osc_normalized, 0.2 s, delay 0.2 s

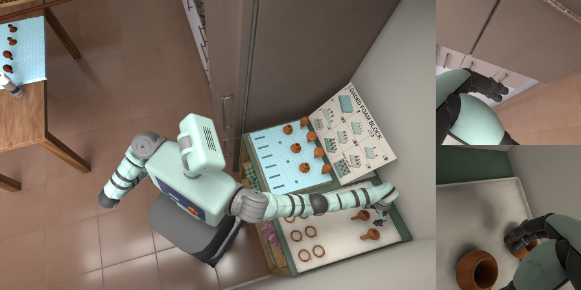R 391 -693 897, -9 29 -95, -33 -91 -25, 67, tips 13 0 104, 20 79 105, 5 79 105. L 83 383 693, 17 29 -94, -98 8 -16, 81, tips 13 10 103, 18 -89 104, 3 -90 105. Base. Camera -185 -290 2216, 33 26 -91, 57 -82 -3

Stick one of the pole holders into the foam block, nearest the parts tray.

[0.010, 0.019, -0.095, 0.001, 0.000, 0.014, -0.66, 0.000, 0.000, 0.000, 0.000, 0.000, 0.000, 0.000, 0.000, 0.000, 0.000, 0.000, 0.000, 0.000, 0.000, 0.000, -1.00, 0.000, 0.000, 0.000, 0.000, 0.000, 0.000, 0.000, 0.000, 0.000, 0.000, 0.000, 0.000]
